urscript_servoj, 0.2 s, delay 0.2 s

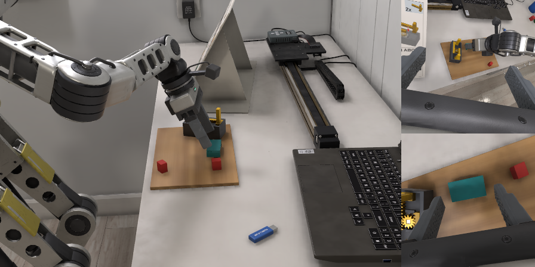R joints 66 34 -83 100 -134 81 78, 504 -137 791, 39 -7 -92, -18 -98 1, 69. L joints 76 64 -45 142 -98 69 52, 374 113 1092, 58 -57 -58, -55 -80 24, 110. Torso joints 356. Base. Camera 419 -1223 1324, 6 90 -44, 99 -9 -5
servoj([1.1487, 0.6013, -1.4499, 1.7479, -2.3351, 1.4197, 1.3543]) # right
rq_move(96) # right
servoj([1.3228, 1.1154, -0.7803, 2.4750, -1.7062, 1.2076, 0.9090]) # left
rq_move(0) # left
set_torso([0.356])
set_base([0.000, 0.000, 0.0000])

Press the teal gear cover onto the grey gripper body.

servoj([1.1243, 0.5805, -1.4614, 1.6840, -2.3587, 1.3721, 1.3369]) # right
set_base([0.000, 0.000, -0.0001])
